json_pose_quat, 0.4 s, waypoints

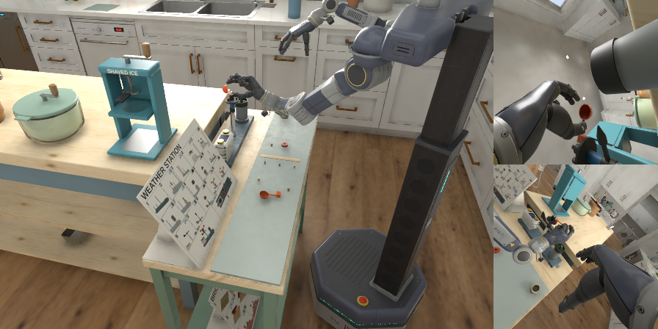R 585 -116 1117, 10 14 -99, 57 80 17, 96, tips 15 -12 123, 21 106 124, 4 106 125, -13 107 122, -28 104 102. L 694 174 1021, 42 89 17, -71 44 -55, 46, tips 15 -17 124, 24 -78 125, 7 -78 125, -10 -40 66, -21 -39 59. Base. Camera -356 1167 1705, 56 -57 -61, -73 -69 -2
{"right": {"position": [0.585, -0.116, 1.117], "rotation": [0.027, 0.301, 0.950, 0.082], "gripper": 0.096, "thumb": [0.015, -0.012, 0.123], "index": [0.021, 0.106, 0.124], "middle": [0.004, 0.106, 0.125], "ring": [-0.013, 0.107, 0.122], "little": [-0.028, 0.104, 0.102]}, "left": {"position": [0.694, 0.174, 1.021], "rotation": [0.739, -0.489, 0.417, 0.202], "gripper": 0.046, "thumb": [0.015, -0.017, 0.124], "index": [0.024, -0.078, 0.125], "middle": [0.007, -0.078, 0.125], "ring": [-0.010, -0.040, 0.066], "little": [-0.021, -0.039, 0.059]}, "base": [0.000, 0.000, 0.000]}

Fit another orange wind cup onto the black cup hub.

{"right": {"position": [0.584, -0.117, 1.117]}, "left": {"position": [0.681, 0.166, 1.093], "rotation": [0.732, -0.487, 0.430, 0.205], "gripper": 0.047, "thumb": [0.015, -0.016, 0.124]}}
